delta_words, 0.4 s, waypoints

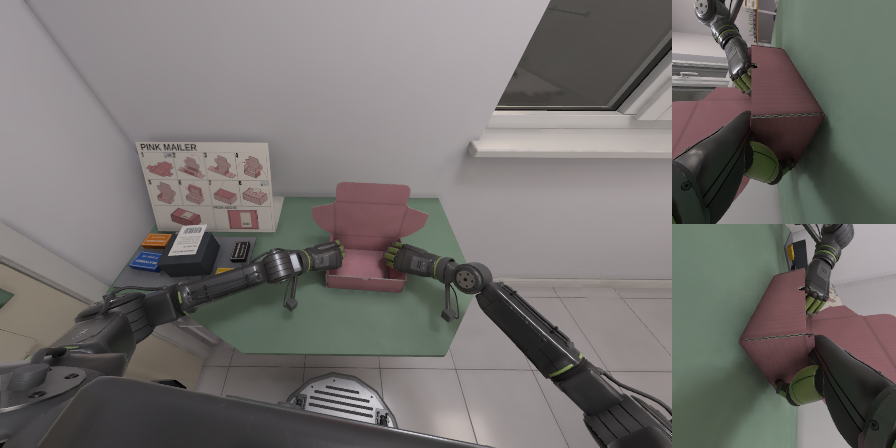R 194 597 375, -4 75 66, -98 -17 14, 21, tips 14 38 123, 21 74 125, 4 74 124, -12 72 121, -27 73 109. L -12 599 394, 10 70 71, -99 10 4, 4, tips 15 -34 124, 19 -52 124, 5 -54 125, -13 -55 122, -28 -57 109. Base. Head 9 49. Camera 1404, 0 75 66, 100 0 0

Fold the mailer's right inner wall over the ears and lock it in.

R down 13 near 1 tipaway 0 close 20t506532484i500483496m500490497r500495500l500498500 L left 2 down 8 tipaway 2 close 4t505464482i501518491m500510495r501506497l500501500 B500500500 E499500
